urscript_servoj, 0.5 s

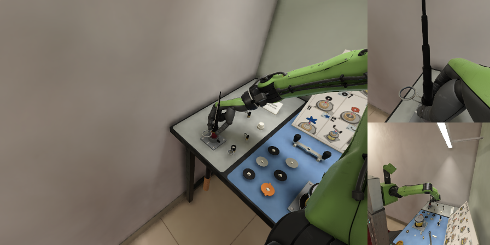R joints -38 114 95 38 124, 461 -352 59, -20 53 -83, 94 35 0, 7, tips 19 32 124, 15 62 126, 6 45 62, -10 43 56. Torso joints 558. Base. Head -27 44. Camera 123 -64 519, 64 -32 -70, -46 -89 -2
servoj([-0.6607, 1.9927, 1.6588, 0.6612, 2.1558])
rq_move(236)
set_thumb([0.019, 0.032, 0.124])
set_index([0.015, 0.062, 0.126])
set_middle([0.006, 0.045, 0.062])
set_ring([-0.010, 0.043, 0.056])
set_torso([0.558])
set_base([0.000, 0.000, 0.0000])
set_head([-0.4788, 0.7662])

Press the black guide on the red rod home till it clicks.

servoj([-0.6623, 1.9934, 1.6585, 0.6610, 2.1554])
rq_move(200)
set_thumb([0.018, 0.021, 0.124])
set_index([0.015, 0.072, 0.125])
set_middle([0.006, 0.044, 0.065])
set_ring([-0.010, 0.042, 0.059])
set_base([0.000, 0.000, 0.0005])
